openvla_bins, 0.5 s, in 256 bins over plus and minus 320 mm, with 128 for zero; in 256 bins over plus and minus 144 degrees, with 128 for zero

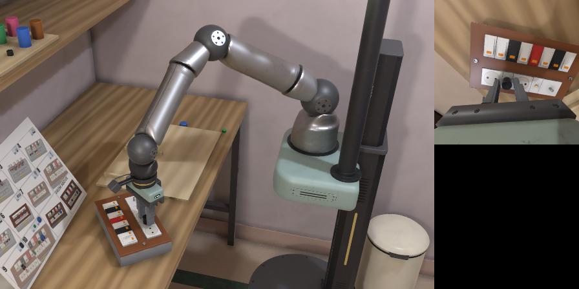R -196 202 1416, -3 85 53, -68 -41 61, 29. Base. Camera 996, 2 -85 -53

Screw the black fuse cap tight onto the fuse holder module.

128 128 128 128 124 125 44 128 128 128
